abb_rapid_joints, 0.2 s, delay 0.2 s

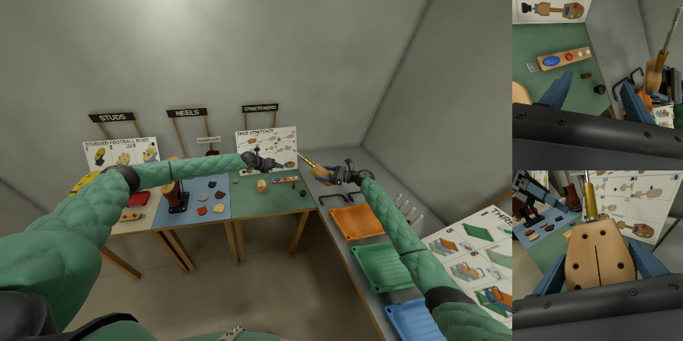R joints 27 33 -22 83 -76 56 -69, 888 -242 185, 39 88 -27, 91 -40 0, 88. L joints 64 36 -85 93 -120 26 54, 889 1 191, 49 -66 -57, -32 -74 58, 71. Torso joints 817. Base. Camera 150 10 823, 74 11 -67, 14 -99 0
T_ROB_R: MoveAbsJ [26.7,33.0,-22.1,82.9,-76.1,56.3,-69.4], vmax, fine, tool0;
T_ROB_R: g_MoveTo 87.6;
T_ROB_L: MoveAbsJ [63.9,36.5,-84.5,93.2,-119.7,25.7,54.4], vmax, fine, tool0;
T_ROB_L: g_MoveTo 70.9;
Set_torso [817.2];
Set_base [0.0,0.0,0.0];

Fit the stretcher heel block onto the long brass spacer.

T_ROB_R: MoveAbsJ [26.7,32.9,-22.0,82.8,-76.0,56.3,-69.6], vmax, fine, tool0;
T_ROB_R: g_MoveTo 77.7;
T_ROB_L: MoveAbsJ [67.1,36.0,-86.5,97.6,-133.7,57.7,76.3], vmax, fine, tool0;
T_ROB_L: g_MoveTo 79.9;
Set_base [0.1,0.0,0.0];
